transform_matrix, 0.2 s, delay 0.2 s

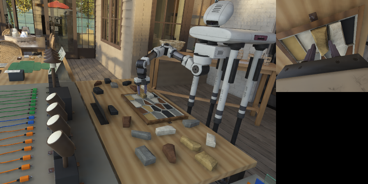R 623 -161 50, -12 -1 -99, -99 6 12, 43. Base. Camera 1273 1069 564, -42 -84 -35, -90 42 8
matrix: -0.054 -0.992 -0.116 0.623 -0.998 0.055 -0.007 -0.161 0.013 0.116 -0.993 0.050; gripper: 0.043
base: 0.000 0.000 0.000

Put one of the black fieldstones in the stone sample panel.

matrix: -0.054 -0.992 -0.114 0.623 -0.998 0.055 -0.007 -0.161 0.013 0.113 -0.993 0.058; gripper: 0.047
